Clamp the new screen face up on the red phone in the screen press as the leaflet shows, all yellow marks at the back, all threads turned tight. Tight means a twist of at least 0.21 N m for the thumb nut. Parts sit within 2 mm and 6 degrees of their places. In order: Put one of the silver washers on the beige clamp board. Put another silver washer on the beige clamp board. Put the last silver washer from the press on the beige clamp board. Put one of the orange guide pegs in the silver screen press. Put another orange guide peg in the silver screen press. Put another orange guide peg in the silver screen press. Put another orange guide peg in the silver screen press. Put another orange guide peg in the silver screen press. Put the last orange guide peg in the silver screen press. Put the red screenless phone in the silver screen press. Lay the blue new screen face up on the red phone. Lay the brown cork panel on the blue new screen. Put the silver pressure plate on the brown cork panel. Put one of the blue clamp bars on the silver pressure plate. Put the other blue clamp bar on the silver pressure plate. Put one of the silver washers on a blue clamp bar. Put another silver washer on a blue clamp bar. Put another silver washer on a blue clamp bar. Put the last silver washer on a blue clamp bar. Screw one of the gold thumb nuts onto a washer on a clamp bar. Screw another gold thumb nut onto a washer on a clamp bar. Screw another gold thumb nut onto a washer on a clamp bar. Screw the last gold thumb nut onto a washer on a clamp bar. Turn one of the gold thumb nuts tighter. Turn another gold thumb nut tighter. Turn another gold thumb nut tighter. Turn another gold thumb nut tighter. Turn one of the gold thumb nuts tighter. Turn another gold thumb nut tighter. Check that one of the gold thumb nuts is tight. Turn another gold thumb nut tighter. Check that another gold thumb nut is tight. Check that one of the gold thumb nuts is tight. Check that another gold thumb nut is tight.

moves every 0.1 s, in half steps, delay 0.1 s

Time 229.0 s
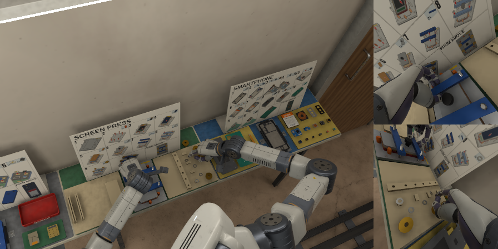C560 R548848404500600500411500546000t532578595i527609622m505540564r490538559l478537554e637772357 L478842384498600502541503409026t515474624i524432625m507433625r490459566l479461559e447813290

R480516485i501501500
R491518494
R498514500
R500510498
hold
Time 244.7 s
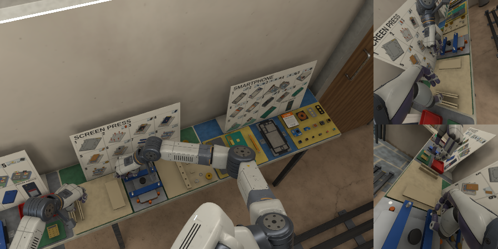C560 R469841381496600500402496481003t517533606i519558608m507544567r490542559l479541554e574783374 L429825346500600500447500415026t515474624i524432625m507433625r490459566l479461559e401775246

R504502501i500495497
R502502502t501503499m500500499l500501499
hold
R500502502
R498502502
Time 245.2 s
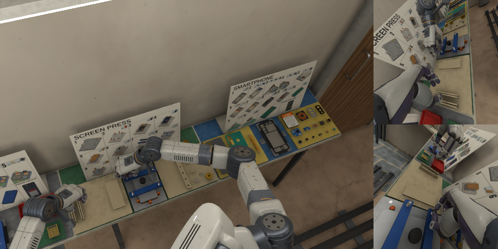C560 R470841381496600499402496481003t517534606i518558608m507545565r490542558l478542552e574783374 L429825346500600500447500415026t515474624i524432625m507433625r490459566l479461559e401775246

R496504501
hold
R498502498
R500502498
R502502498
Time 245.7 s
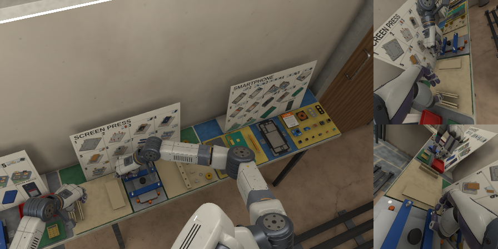C560 R469842381496600499402496481003t518533607i518558608m507545565r490542558l478542552e574783374 L429825346500600500447500415026t515474624i524432625m507433625r490459566l479461559e401775246

R502502498
hold
hold
R500502500
R500504500
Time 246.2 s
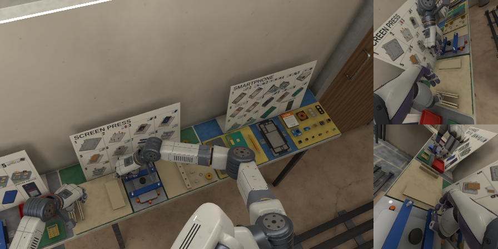C560 R469842381496600499402496481003t518533607i518558608m507545565r490542558l478542552e574783373 L429825346500600500447500415026t515474624i524432625m507433625r490459566l479461559e401775246

R500506498
R500506498
R500508500
R500510500
hold
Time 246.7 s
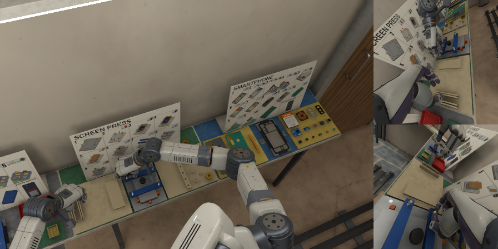C560 R469844381496600499402496481003t518533607i518558608m507545565r490542558l478542552e574784373 L429825346500600500447500415026t515474624i524432625m507433625r490459566l479461559e401775246

R500504500
hold
hold
Rt500502499i500498499
Rt500500501i500499500
Rt500498500i500502500
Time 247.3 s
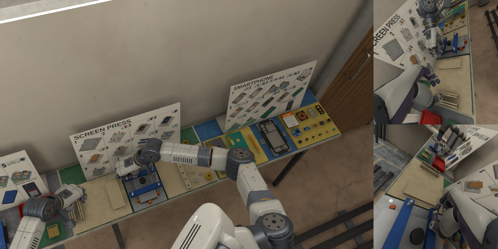C560 R469844381496600499402496481003t518533607i518558608m507545565r490542558l478542552e574784373 L429825346500600500447500415026t515474624i524432625m507433625r490459566l479461559e401775246

Rt500496500i499504500
hold
Ri500502500
Rt500498501i500501500
Rt500498501
Rt500498501
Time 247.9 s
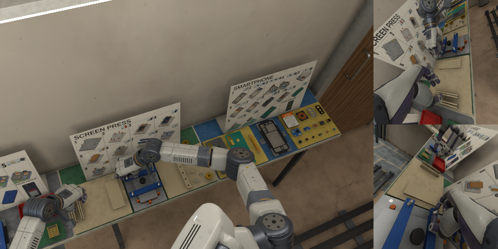C560 R469844381496600499402496481009t518529606i518562608m507545565r490542558l478542552e573784373 L429825346500600500447500415026t515474624i524432625m507433625r490459566l479461559e401775246

Rt500498501
Rt500498501
R500500500t500496501i500501500
R500490500
R502476500
R508452501t500501500i500502500m500500502r500499502l500499501
R518440503500504500500t500503500m500499505r500499504
R552456506500526498500t500503499m500500506l501498503
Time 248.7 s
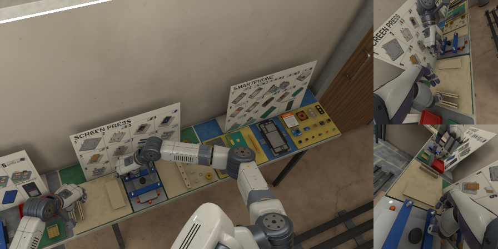C560 R470838381496600499402496481013t518527607i518564608m507544566r490542559l478541553e576781375 L429825346500600500447500415026t515474624i524432625m507433625r490459566l479461559e401775246

R586488510500548498500m500500506r500500504l501498503
R610514510498562500500m500500504r500500502l501498503
R615520513500564502500m500499503r500500502l501499503
R615524513500562500500r500500502l500500502
R615524513500562500500
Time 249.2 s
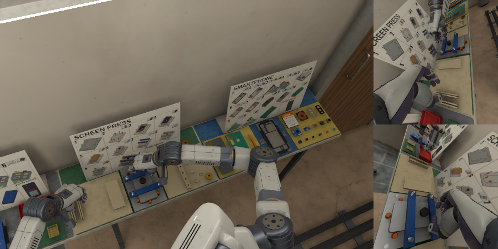C560 R492837384496600501403496522010t518529606i518565608m507543574r490541564l479538557e602784371 L429825346500600500447500415026t515474624i524432625m507433625r490459566l479461559e401775246

R614526512498562500500l500500501
R613526514500562500500r500499501l500500501
R615526514500562498500e581504450
R615524513500560498500l500501501e574498453
R615524513500560500500e570494453
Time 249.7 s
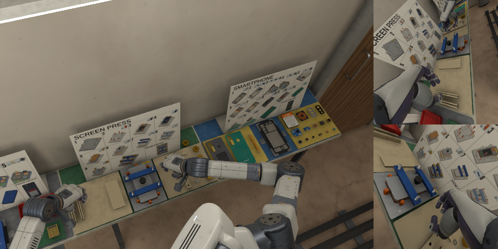C560 R520843387497600503426496567010t518529606i518565608m507543574r490540566l478538559e623786359 L429825346500600500447500415026t515474624i524432625m507433625r490459566l479461559e401775246

R614526512500560500500e562494453
R601522512500554500500
R584518509500546498500
R558514507498532498500
R536510506500520498500
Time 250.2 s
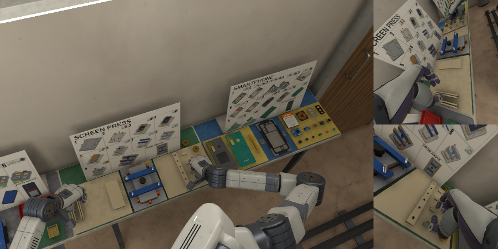C560 R544848390498600503462496592010t518529606i518565608m507543574r490540566l478539559e635785350 L429825346500600500447500415026t515474624i524432625m507433625r490459566l479461559e401775246

R522506503500512500500
R512504500500506500500
hold
hold
hold
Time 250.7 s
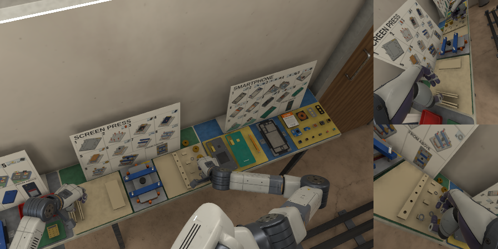C560 R548849390499600503469497595010t518529606i518565608m507543574r490540566l478539559e637784349 L429825346500600500447500415026t515474624i524432625m507433625r490459566l479461559e401775246

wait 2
R500502502
R500506502
R500510502
R500514500
R500512500
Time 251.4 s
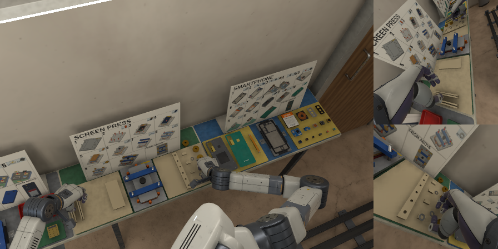C560 R548851391499600503469497595010t518529606i518565608m507543574r490540566l478539559e636785349 L429825346500600500447500415026t515474624i524432625m507433625r490459566l479461559e401775246

R500510500
R500508500
R500510500
R500510500
R500510500
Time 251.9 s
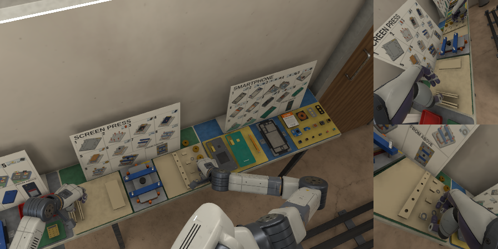C560 R548853391499600503469497595010t518529606i518565608m507543574r490540566l478539559e636786348 L429825346500600500447500415026t515474624i524432625m507433625r490459566l479461559e401775246

R500508500
R500508500
R500506500
R500500500
Ri499500500
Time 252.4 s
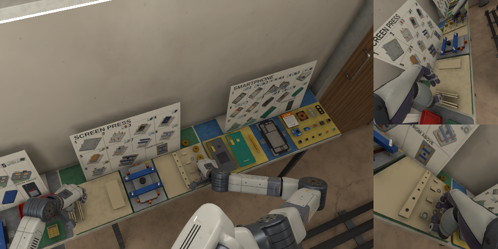C560 R548854391499600503469496595010t518529606i518565608m507543574r490540566l478539559e636786348 L429825346500600500447500415026t515474624i524432625m507433625r490459566l479461559e401775246

Rt500500501
hold
hold
hold
Rt500505500i501495500
hold
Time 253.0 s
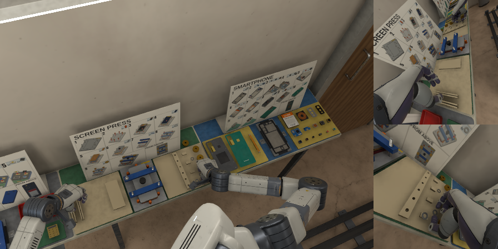C560 R548854391499600503469497595010t518529607i518565608m507543574r490540566l478539559e636786348 L429825346500600500447500415026t515474624i524432625m507433625r490459566l479461559e401775246

Ri501495500
Ri500495500
Ri500495500
Rt500499499i500498499
Rt501502498i501497498m500500497r500500497l501500498
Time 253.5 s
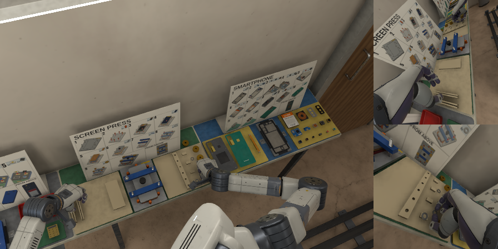C560 R548854391499600503469496595003t517533607i518558609m507543574r490540566l478539559e636786348 L429825346500600500447500415026t515474624i524432625m507433625r490459566l479461559e401775246

hold
R500502500t500504498i500496498m500500497r500500497l501500497
Ri501495498m500500497r500500497
Ri501495498m500500497l501500498
Rm500500497r500500497l500500498
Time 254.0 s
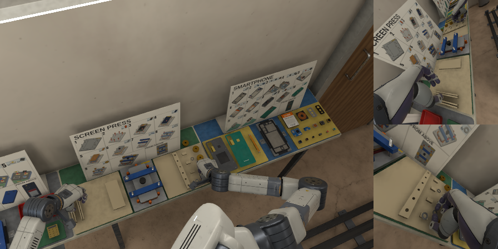C560 R548854391499600503469496595003t518533606i519559608m507543569r490540561l479539556e636786348 L429825346500600500447500415026t515474624i524432625m507433625r490459566l479461559e401775246

R500504500
Rm500500497r500501498l500501498
hold
hold
R500488500t500503499m500501499r500501499l500501499
R494474499
